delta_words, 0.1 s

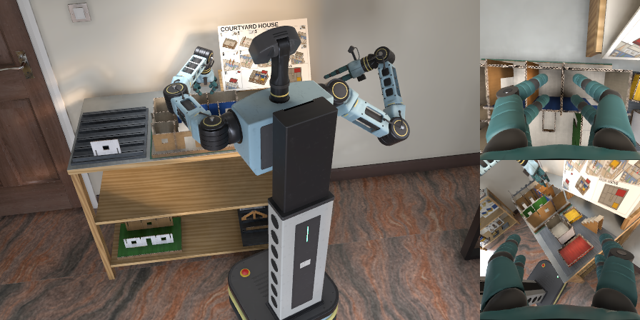R 345 1036 1712, -81 54 23, 45 32 83, 112, tips 19 -66 131, 19 66 131, -19 66 131, -19 -66 131. L -206 1151 1844, -6 94 34, 99 1 15, 35, tips 19 26 131, 19 -25 131, -19 -25 131, -19 26 131. Base. Camera 1307, -3 65 76, 100 4 0

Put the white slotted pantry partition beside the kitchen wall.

R right 0i500500500m500500500 L left 37 up 30 near 25 tipnear 1 ccw 8 open 1t500500500i500500500m500499500r500501500 B500500500
